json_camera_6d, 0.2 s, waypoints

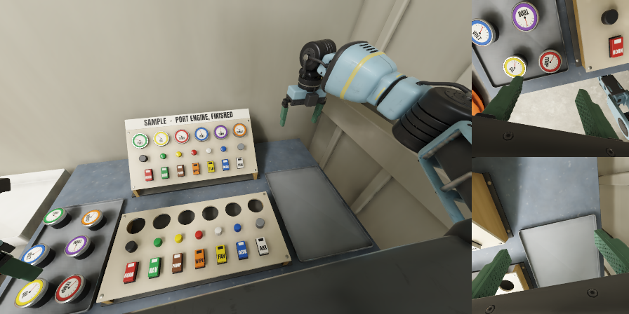R 223 -130 627, 0 72 69, 98 -13 13, 110. L -404 201 324, 1 73 69, 96 19 -22, 70. Base. Head -11 44. Camera 1430, 0 -72 -69
{"right": {"position": [0.223, -0.130, 0.627], "rotation": [-0.184, -0.683, 0.707, 0.983, -0.128, 0.133], "gripper": 0.110}, "left": {"position": [-0.404, 0.201, 0.324], "rotation": [0.287, -0.660, 0.695, 0.958, 0.188, -0.216], "gripper": 0.070}, "base": [0.000, 0.000, 0.000], "head": [-0.200, 0.762]}

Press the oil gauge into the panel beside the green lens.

{"right": {"position": [0.223, -0.130, 0.628], "rotation": [-0.184, -0.683, 0.707, 0.983, -0.128, 0.132], "gripper": 0.110}, "left": {"position": [-0.444, 0.228, 0.342], "rotation": [0.377, -0.638, 0.672, 0.926, 0.251, -0.282], "gripper": 0.070}, "base": [0.000, 0.000, 0.000], "head": [-0.200, 0.761]}
